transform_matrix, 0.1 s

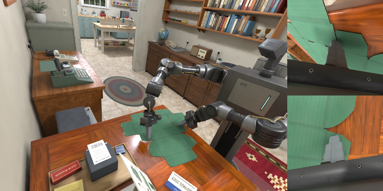R 659 -312 19, 25 40 -88, 96 5 29, 0. L 402 -261 20, 14 -58 -80, 67 65 -36, 0. Base. Camera 1151 62 668, -62 -59 -52, -73 67 13
right matrix: -0.164 0.955 0.247 0.659 0.916 0.054 0.398 -0.312 0.367 0.291 -0.884 0.019; gripper: 0.000
left matrix: -0.730 0.670 0.136 0.402 0.489 0.650 -0.582 -0.261 -0.478 -0.358 -0.802 0.020; gripper: 0.000
base: 0.000 0.000 0.000

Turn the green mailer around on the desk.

right matrix: -0.163 0.956 0.244 0.657 0.912 0.052 0.406 -0.306 0.376 0.289 -0.881 0.043; gripper: 0.015
left matrix: -0.762 0.634 0.130 0.404 0.457 0.669 -0.586 -0.254 -0.459 -0.387 -0.800 0.044; gripper: 0.015
